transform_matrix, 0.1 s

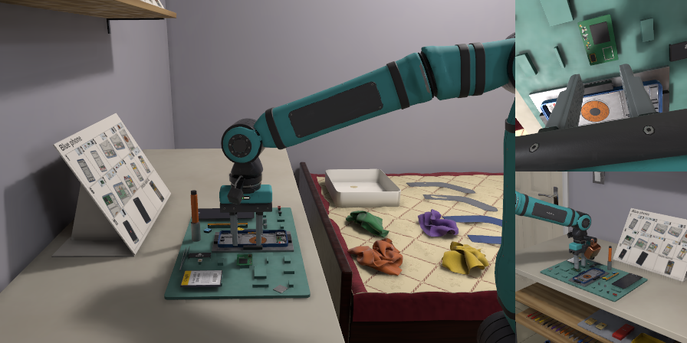R 639 -73 850, 0 -1 -100, 100 9 0, 41. Base. Camera 538 821 1274, 8 -95 -29, -100 -8 -1
matrix: -0.093 0.996 -0.002 0.639 0.996 0.092 -0.005 -0.073 -0.005 -0.003 -1.000 0.850; gripper: 0.041
base: 0.000 0.000 0.000

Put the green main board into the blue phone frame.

matrix: -0.092 0.996 -0.002 0.642 0.996 0.092 0.002 -0.043 0.002 -0.002 -1.000 0.847
